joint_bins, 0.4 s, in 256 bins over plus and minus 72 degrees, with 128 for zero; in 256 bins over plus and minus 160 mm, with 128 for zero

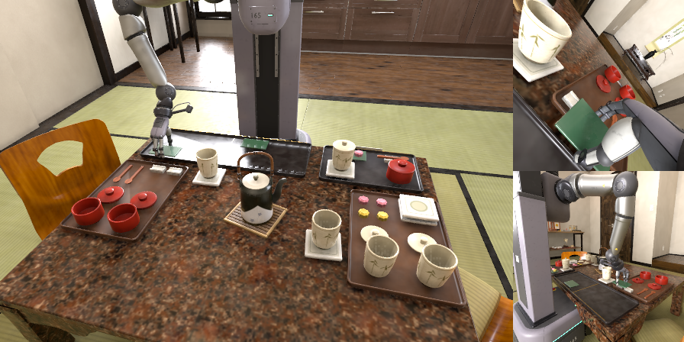R joints 41 83 61 107 -39 38 -43, 253 -350 391, 0 0 -100, 99 -17 0, 59, tips 13 2 105, 20 74 105, 5 74 105, -8 35 48. Torso joints 524. Base. Camera 1207 76 996, -81 -8 -58, -8 100 -3

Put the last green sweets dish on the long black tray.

113 125 112 125 103 152 152 142 128 128 128 128 128 128 128 128 128 128 129 127 128 128 128 128
